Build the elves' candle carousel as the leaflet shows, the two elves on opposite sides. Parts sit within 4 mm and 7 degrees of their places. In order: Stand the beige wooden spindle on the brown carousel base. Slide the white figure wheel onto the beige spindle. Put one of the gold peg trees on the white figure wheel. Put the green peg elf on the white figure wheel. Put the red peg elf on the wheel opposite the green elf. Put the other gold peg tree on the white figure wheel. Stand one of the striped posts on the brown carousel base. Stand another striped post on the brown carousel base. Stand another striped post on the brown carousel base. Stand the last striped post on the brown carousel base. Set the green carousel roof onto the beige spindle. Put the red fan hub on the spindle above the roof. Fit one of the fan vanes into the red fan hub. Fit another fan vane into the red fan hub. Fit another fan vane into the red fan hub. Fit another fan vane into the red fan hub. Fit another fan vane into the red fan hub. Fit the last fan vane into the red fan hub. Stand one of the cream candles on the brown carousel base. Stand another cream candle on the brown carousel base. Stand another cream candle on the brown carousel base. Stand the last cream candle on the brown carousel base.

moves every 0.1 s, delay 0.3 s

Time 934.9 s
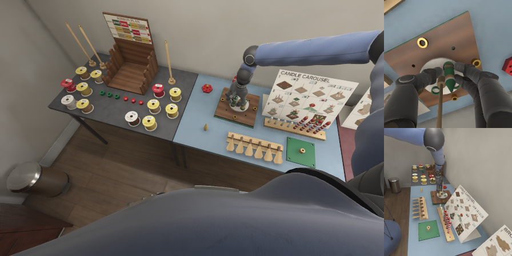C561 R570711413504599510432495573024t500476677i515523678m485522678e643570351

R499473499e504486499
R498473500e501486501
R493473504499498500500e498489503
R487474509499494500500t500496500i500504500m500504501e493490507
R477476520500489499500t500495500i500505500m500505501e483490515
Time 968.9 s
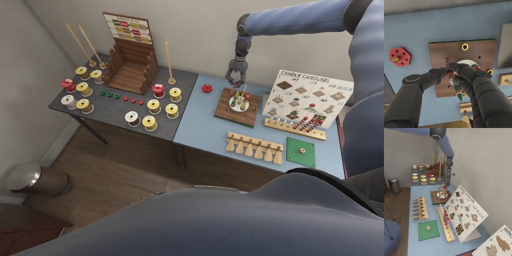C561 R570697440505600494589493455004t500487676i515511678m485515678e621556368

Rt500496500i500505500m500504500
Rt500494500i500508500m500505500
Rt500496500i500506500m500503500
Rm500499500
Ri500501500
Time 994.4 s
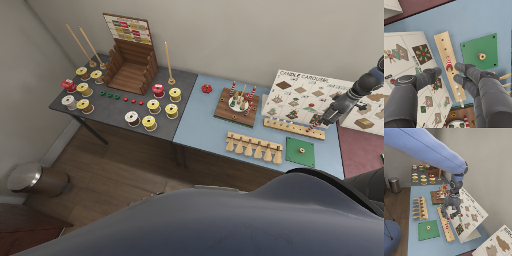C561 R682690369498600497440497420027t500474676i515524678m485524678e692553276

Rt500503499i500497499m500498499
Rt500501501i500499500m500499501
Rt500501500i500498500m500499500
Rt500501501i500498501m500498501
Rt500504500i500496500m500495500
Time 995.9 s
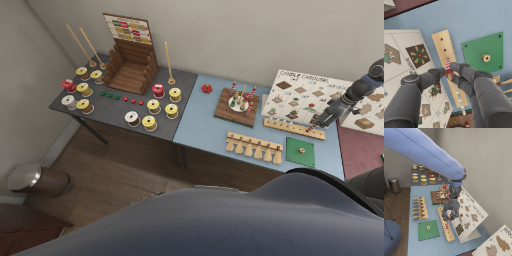C561 R682698368498600497440496420007t500484677i515513678m485514678e691554278

R499486499i500496498
R499488498
R499492499
hold
hold
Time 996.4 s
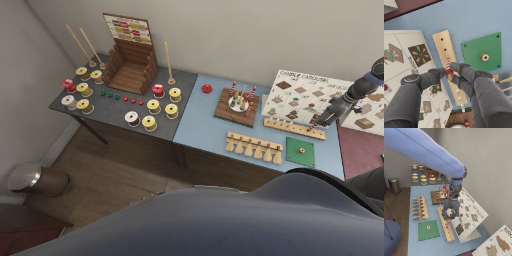C561 R682695368498600497440497420005t500485676i515512678m485513677e691553277

hold
R494488496500499500500
R487479493500497500500
R471476491500496500500
R456478491500494500500t500505498m500497499
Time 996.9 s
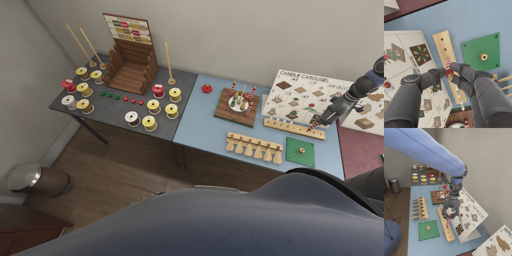C561 R682693368498600497440496420005t500485676i515512678m485513677e692553276

R448482495500492500500t500506498i500495499m500496499
R445486499499492500500t500507497i500495498
R443490503499491501500
R443492505499490501500i500494498
R444493507500489501500t500506498m500495498
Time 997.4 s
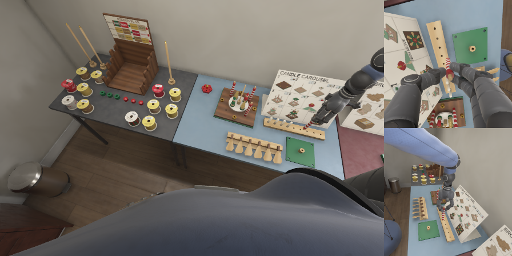C561 R665683365499600498448497415005t500485676i515512678m485513678e692552273

R445494508500489501500
R444495511500489500500
R444495513500488500500
R444497514499488501500
R446498516499488501500
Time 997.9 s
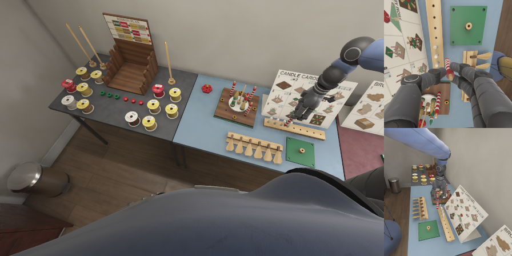C561 R635679369499600497465497406005t500485676i515512678m485513678e689553286

R447498518500488501500e474481553
R447499519500488501500e470475555
R442498523500487500500e463480559
R442499525500488500500e462493555
R448502525500489500500e465503546
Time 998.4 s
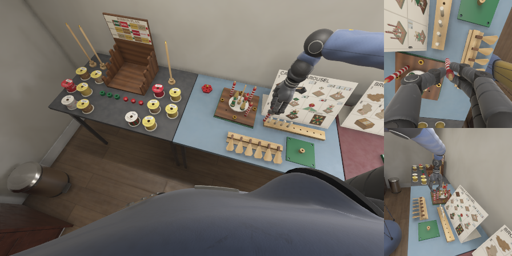C561 R608679377499600496485496401005t500485676i515512678m485513678e679554310

R452503526501490501500e465502542
R454506526501491501500
R455507530501491501500
R459513532500492500500
R464516532500493500500
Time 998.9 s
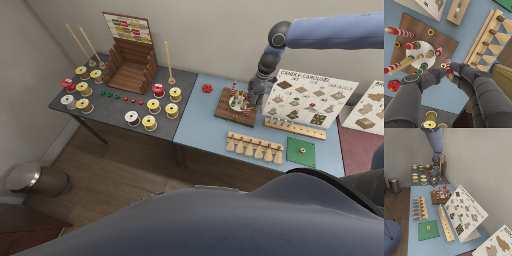C561 R580679390500600495507495400005t500485676i515512678m485513678e660548338

R476519524501495500500
R489519514501497500500
R497511505
hold
hold
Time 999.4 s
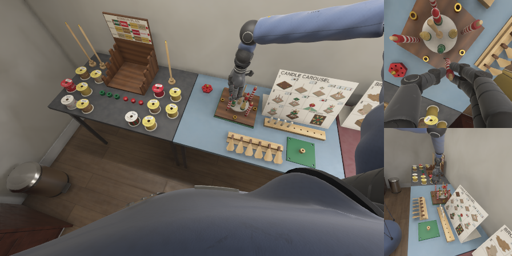C561 R561687406500600495521495402005t500485676i515512678m485513678e639554356

hold
R499500500
R500502500
R500503499
R500502499
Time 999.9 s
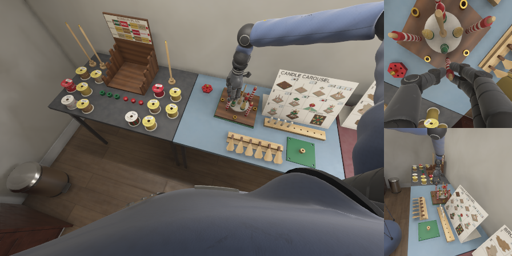C561 R559691409500600495522495403005t500485676i515512678m485513678e637555358

R500502498
R499502498
R499501499
hold
hold
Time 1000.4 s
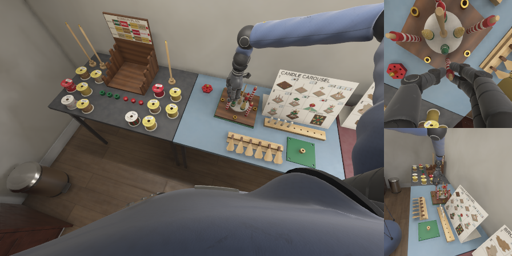C561 R560693409500600495522495403005t500485676i515512678m485513678e637557358

hold
R499501498
R499504498e497502502
R499506499
R499505500t500505498i500496498m500497499
Rt500502500i500499500m500499500
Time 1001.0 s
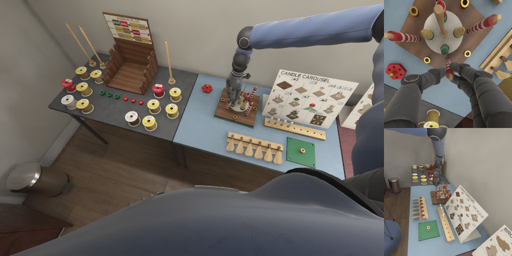C561 R560694409500600495522496403005t500485676i515512678m485513678e637557358

Rt500499500i500501500m500501500
R499499498t500498500i500502500m500502500
Rt500496500i500503500m500504500
Rt500496500i500504500m500504500
R499499499i500504500m500504500
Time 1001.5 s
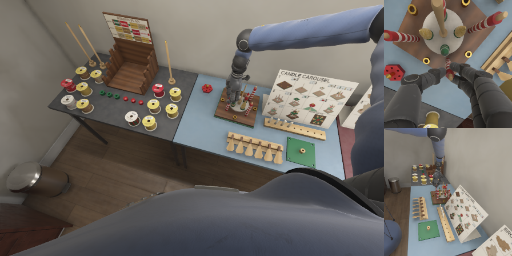C561 R560697409500600495522495403006t500485676i515513678m485514678e636558358

Ri500504500m500502500
Rt500499500
hold
hold
Rm500501500
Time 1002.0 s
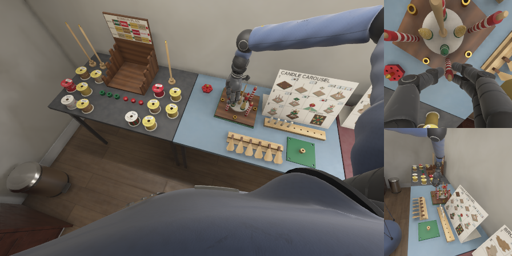C561 R560697409500600495522495403015t500480676i515517678m485519678e636558358

hold
hold
R499489499
R499480499
R499474499
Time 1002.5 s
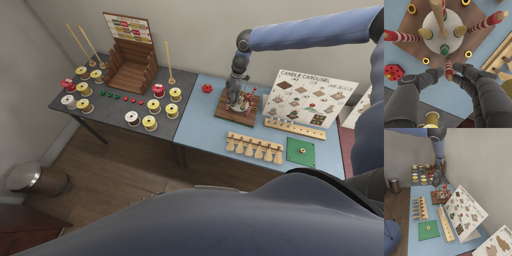C561 R559697409500600495522495403017t500480676i515519678m485519678e636558358

R500473498
R505473495500501500500
R512474490500502500500t500495500i500505500m500504500
R524481482500503500500t500490500i500510500m500509500e525490481
R536490474500505500500m500509500
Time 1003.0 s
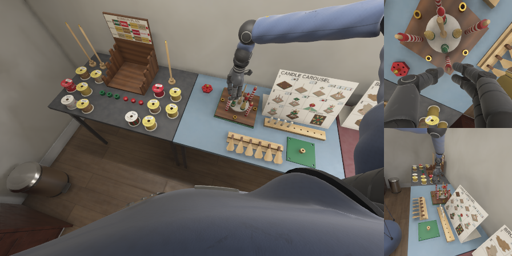C561 R560686409500600496522496403017t500480676i515519678m485520678e638553357

R542496470500506500500
R544501468500507500500
R543505469499508499500e534503464
R543507469499508499500e531502465
R542507470500508500500e532503460
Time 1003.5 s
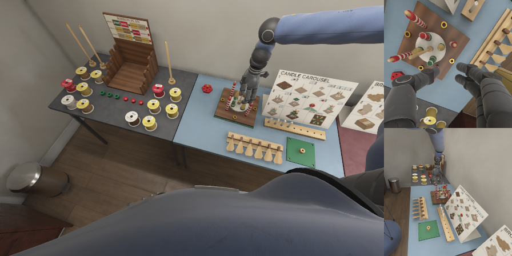C561 R575680398500600497515497401035t500470676i515528678m485528678e654549344

R542508469500509500500e531505458
R543510469500509499500e528504459
R543511469500509499500
R542511470500510500500
R542512470500510500500
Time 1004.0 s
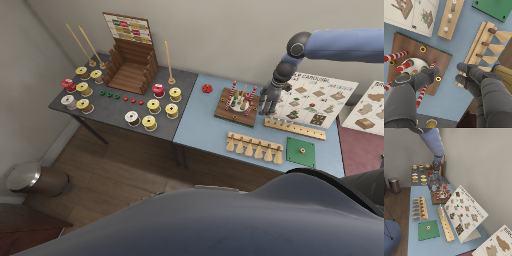C561 R601685380499600497497497400036t500470676i515529678m485529678e672550322

R542512470500509500500
R542513469500509499500
R542514469500510499500
R542515470500509500500
R541516471500508500500
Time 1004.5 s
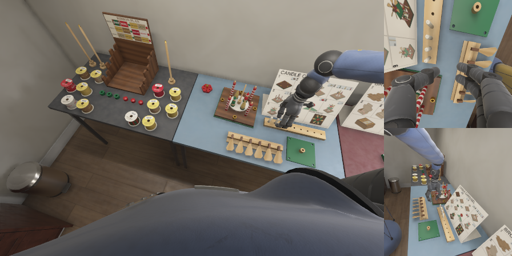C561 R624692364499600497480497402036t500470676i515529678m485529678e685553298

R541517471500508499500
R540518471501508499500
R539520471501507500500
R537524472500506500500
R533527476500506500500
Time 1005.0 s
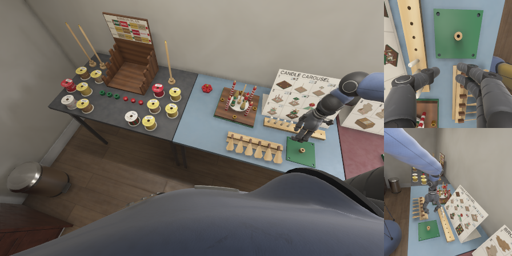C561 R644700350499600497465496406036t500470676i515529678m485529678e692554276

R523526484
R511521491501502499500
R503512496
R500503498500501500500
hold
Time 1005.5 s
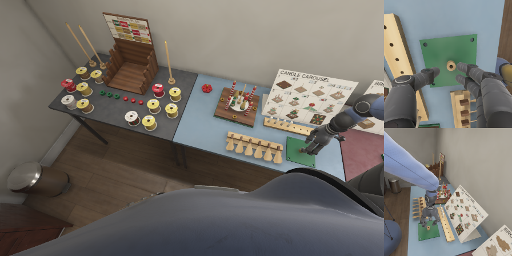C561 R663716337498600497455496411036t500470676i515529678m485529678e694554266

hold
R495504498
R492510498500500499500t500504500i500496500m500496500
R494513499t500502499i500497499m500498499
R497512499t500508498i500493498m500494499
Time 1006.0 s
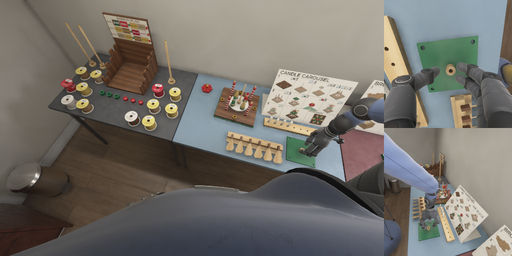C561 R664718336498600497453496412036t500470676i515529678m485529678e694555267

R499507498t500501500i500498500m500499500
Rt500507499i500495499m500495499
Rt500499501i500501501m500500501
Rt500503500i500498500m500497500
Rt500507498i500494499m500494499
